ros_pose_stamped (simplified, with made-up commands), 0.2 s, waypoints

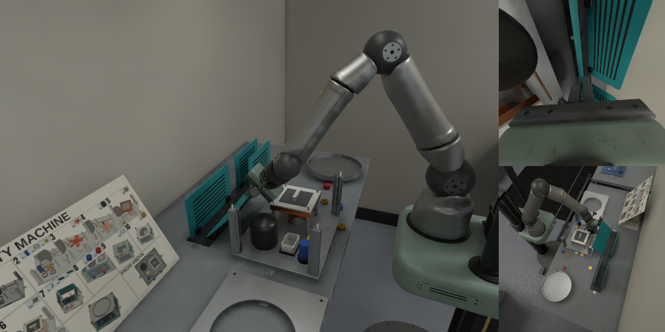R 587 124 131, 66 -25 -71, 73 2 68, 4. Base. Camera 174 906 671, 42 -79 -44, -90 -44 -5
pose: {position: {x: 0.5865, y: 0.1237, z: 0.1311}, orientation: {x: 0.679, y: 0.626, z: 0.174, w: 0.341}}
gripper: {position: 0.0037}
base: {forward: 0.0000, left: 0.0000, turn_left: 0.000}

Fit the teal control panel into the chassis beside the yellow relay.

pose: {position: {x: 0.5870, y: 0.1237, z: 0.1346}, orientation: {x: 0.680, y: 0.626, z: 0.174, w: 0.341}}
gripper: {position: 0.0000}
